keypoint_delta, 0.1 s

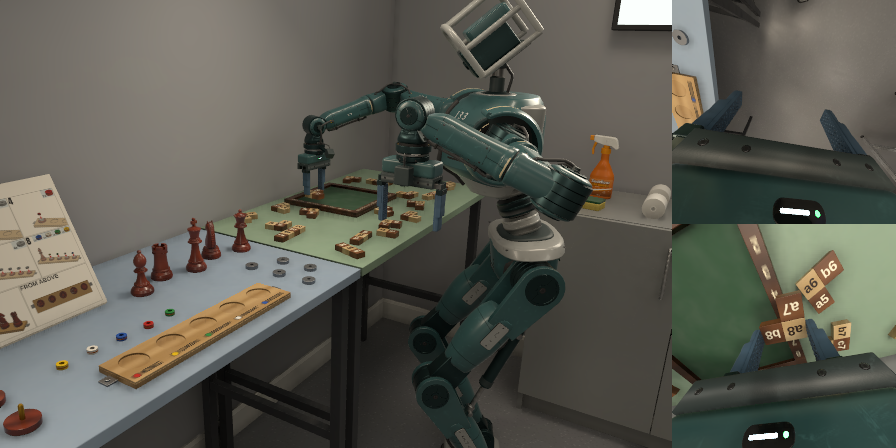R -64 505 1916, 0 100 0, -63 0 -77, 58. L 152 360 1145, 0 100 -1, 83 0 -55, 110. Base. Camera 1373, 1 31 95, 100 -2 0

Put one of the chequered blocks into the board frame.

R473503547488500497512500507 L500500500 B500500500
